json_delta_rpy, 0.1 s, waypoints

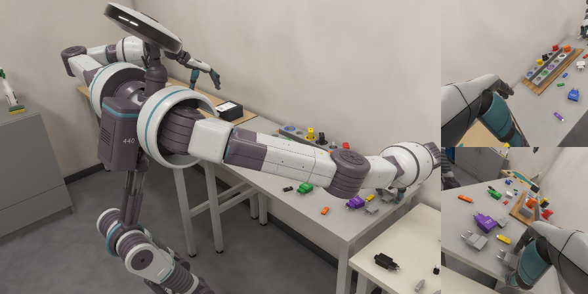R 780 -469 21, 0 -1 -100, 6 100 -1, 32, tips 21 22 153, 22 95 155, 9 54 93. L 535 397 326, 0 0 -100, -97 26 0, 119, tips 22 14 152, 30 -130 154, 6 -130 154. Base. Camera -432 -1093 1008, 49 72 -50, 79 -61 -9

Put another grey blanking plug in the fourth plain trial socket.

{"right": {"position": {"x": -1.0, "y": -0.8, "z": -1.0}, "rotation": {"roll": 0.2, "pitch": -0.4, "yaw": 0.4}, "grip": 0.24, "thumb": {"thumb_x": 0.0, "thumb_y": 3.0, "thumb_z": 0.0}, "index": {"index_x": 0.0, "index_y": -4.5, "index_z": 0.0}, "middle": {"middle_x": 0.0, "middle_y": 0.6, "middle_z": -0.4}}, "left": {"position": {"x": 0.2, "y": -0.1, "z": -0.5}, "rotation": {"roll": 0.2, "pitch": -0.2, "yaw": 0.7}}, "base": {"forward": 0.1, "left": -0.1, "turn_left": 0.0}}
